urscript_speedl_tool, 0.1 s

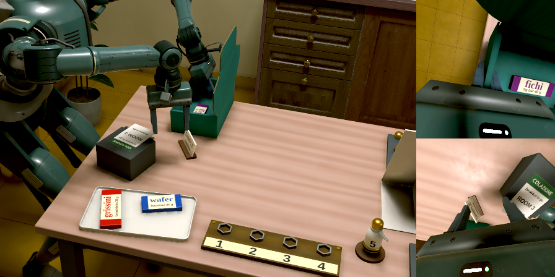R -65 859 1314, 5 100 -3, -98 5 -20, 73. L 60 952 1664, 42 90 -11, -25 0 -97, 9. Base. Camera 977, 2 56 83, 100 -4 0

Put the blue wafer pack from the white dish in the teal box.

speedl(in_tool([0.133, 0.065, 0.004, 0.12, 0.09, -1.18]), a=5) # right
rq_move(86) # right
speedl(in_tool([0.000, 0.000, 0.000, 0.00, 0.00, 0.00]), a=5) # left
rq_move(255) # left
set_base([0.000, 0.000, 0.00])
